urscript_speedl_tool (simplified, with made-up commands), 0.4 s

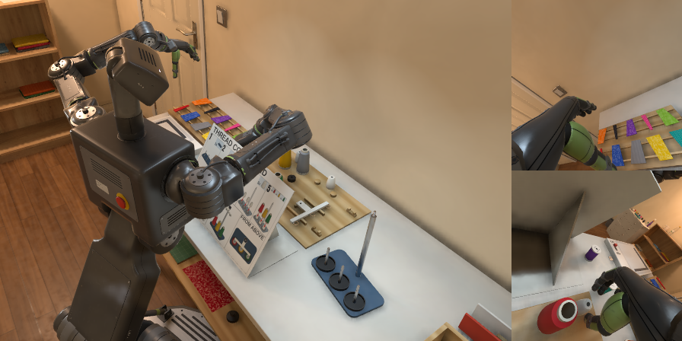R -22 928 1246, 0 100 0, -99 0 15, 42, tips 15 19 124, 24 75 125, 6 76 125, -10 40 66, -21 39 59. L -247 679 1510, 17 96 20, -61 26 -75, 96, tips 15 12 123, 21 -106 124, 4 -106 125, -13 -107 122, -28 -104 102. Base. Camera 1008, 2 61 79, 100 -2 0

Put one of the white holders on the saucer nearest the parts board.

right: speedl(in_tool([-0.002, 0.003, 0.063, -0.01, -0.02, -0.02]), a=5)
right: rq_move(143)
right: set_thumb([0.000, 0.000, 0.000])
right: set_index([0.000, 0.000, 0.000])
right: set_middle([0.000, 0.000, 0.000])
right: set_ring([0.000, 0.000, 0.000])
right: set_little([0.000, 0.000, 0.000])
left: speedl(in_tool([0.000, 0.000, 0.000, 0.00, 0.00, 0.00]), a=5)
left: rq_move(0)
left: set_thumb([0.000, 0.000, 0.000])
left: set_index([0.000, 0.000, 0.000])
left: set_middle([0.000, 0.000, 0.000])
left: set_ring([0.000, 0.000, 0.000])
left: set_little([0.000, 0.000, 0.000])
set_base([0.000, 0.000, 0.000])
